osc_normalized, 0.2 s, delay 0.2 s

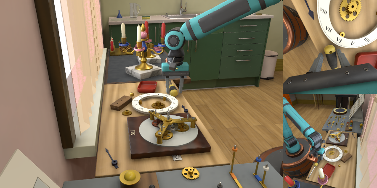R 660 -59 24, 0 0 -100, 97 24 0, 46. Camera 548 897 417, 24 -89 -39, -97 -25 -3

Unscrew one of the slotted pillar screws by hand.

[0.014, 0.090, 0.161, 0.000, 0.000, -0.194, 0.90]
